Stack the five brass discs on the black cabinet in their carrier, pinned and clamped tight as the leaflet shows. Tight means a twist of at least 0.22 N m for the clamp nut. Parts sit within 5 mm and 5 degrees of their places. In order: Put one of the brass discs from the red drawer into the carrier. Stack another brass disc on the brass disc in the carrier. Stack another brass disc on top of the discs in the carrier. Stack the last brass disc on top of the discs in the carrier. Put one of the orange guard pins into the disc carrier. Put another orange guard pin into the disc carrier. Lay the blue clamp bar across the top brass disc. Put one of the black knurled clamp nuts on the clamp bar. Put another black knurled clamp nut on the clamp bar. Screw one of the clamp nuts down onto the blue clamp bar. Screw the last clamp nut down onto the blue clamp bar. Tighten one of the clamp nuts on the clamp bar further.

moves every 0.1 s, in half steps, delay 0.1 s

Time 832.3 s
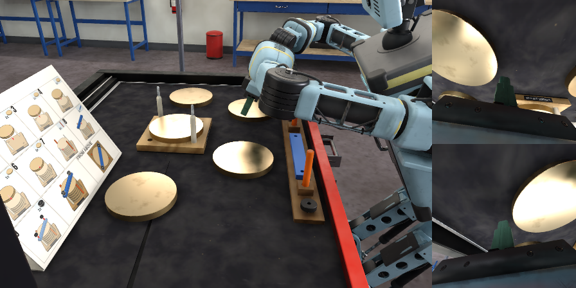C531 R538624558465593510470499405000e609576610 L522624510466593512470501405000e536572427

hold
hold
hold
R496512498 L500518500500498500500
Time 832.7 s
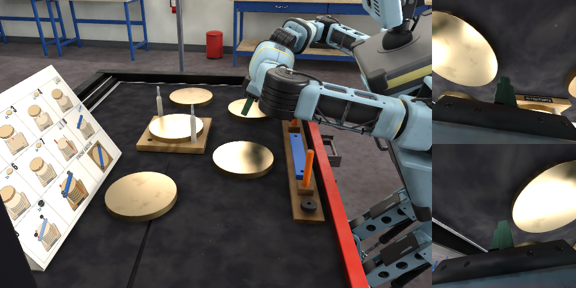C531 R538624558465593510470499405000e609576610 L522624510466593512470501405000e536572427

R490526495502498499500 L501536502
R491532494 L502542503e499516505
R496528493 L501532506e500512507
R499518491 L502516508e501506509
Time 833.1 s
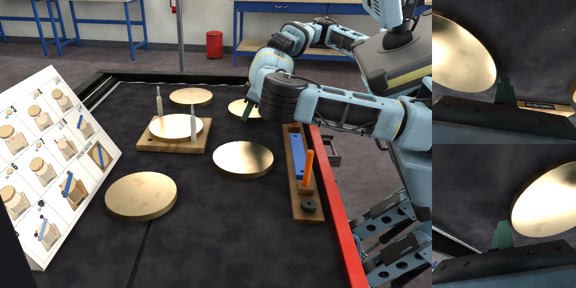C531 R536629557465593510470500404000e606579609 L522631511466593511470501404000e536576428

R498506489 L505504511
R496496486497498502500 L507494515504502500500
R497492483495496503500 L510490517506504499500
R497490480496494505500 L513488520508506498500
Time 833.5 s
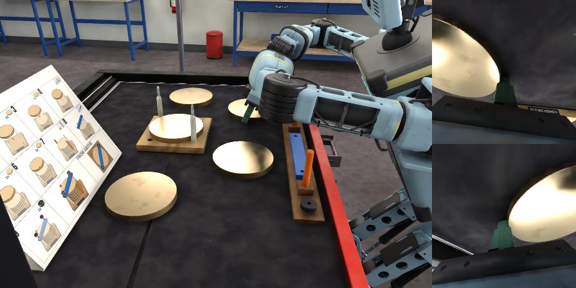C531 R536631555465593510471499404000e606579609 L523632513466593512470501405000e536576429

R495486477494494506500 L515484524509506499500
R494478475 L516474526512504500500
R491464473494496509500 L515460528
R482436467e487470489 L508434521513506502500e501488506
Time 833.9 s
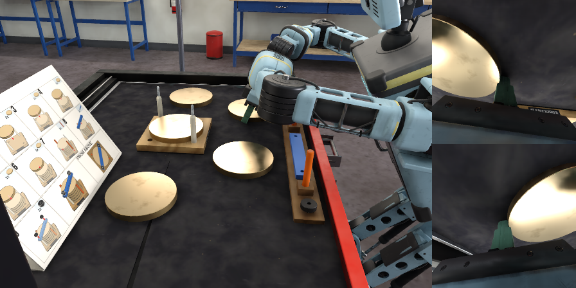C531 R536630555465593509471499404000e606579609 L523632513466593512471502404000e536576429

R474416457494496509500e475458482 L499414510513508502500e501462483
R457412442 L481412495e500456469
R442418428494498509500 L462416483512510500500
R434426423493500507500 L453426480
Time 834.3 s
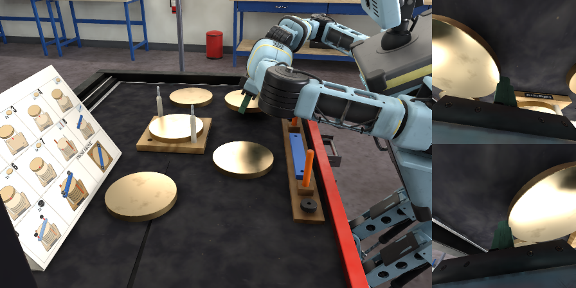C531 R530617551464593510471499404000e598571603 L517619509465593512470501405000e536570423

R431422422 L451424478512510500500
R433420421491498508500 L454422479512512500500
R437420419 L456422478
R435422420492498510500 L454420479513510502500e505476474
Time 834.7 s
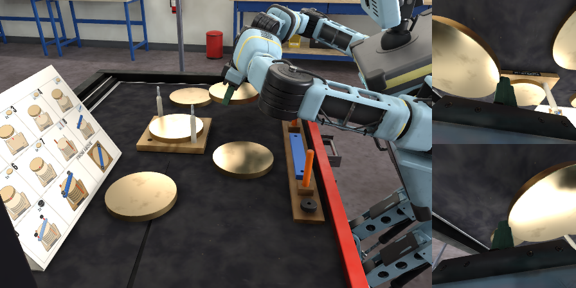C531 R518607542465593511468499405000e587566594 L504609500466593513468501405000e536567416

R435424420492498510500e452462426 L454422479510512501500e506474480
R433428417e455462419 L451428478510512501500e505478485
R433432414491498508500 L449434477510512501500
R431446411 L446446477510512501500
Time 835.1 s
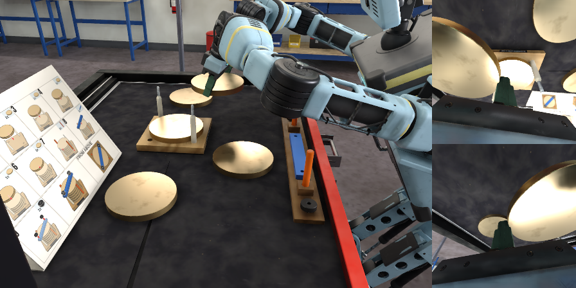C531 R503594529466593511467499406000e574559574 L488597488466593514465501406000e537563411

R428456408492498510500 L443454476511512503500
R425470408493498507500 L442466477511512503500
R427478407493498507500 L443474479510512501500
R437482412 L451478485510512501500
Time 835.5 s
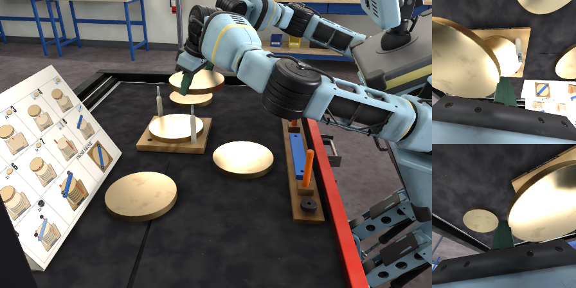C531 R487591516467594512464500407000e565558552 L471593476467593515463501407000e537564411

R447482420 L461478493510512501500
R459480433494496509500 L479476508510512501500
R476480445 L497474518
R489480455 L511474529
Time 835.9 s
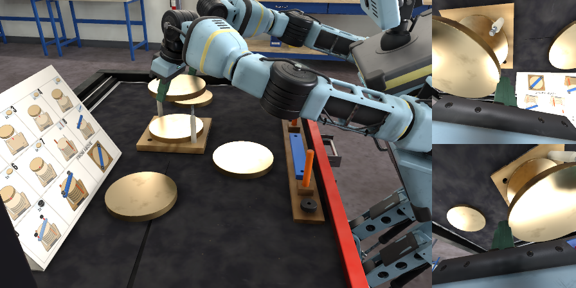C531 R477592507467594513463500407000e563560531 L459593468467593515461501408000e536565414

L517474536
hold
hold
hold
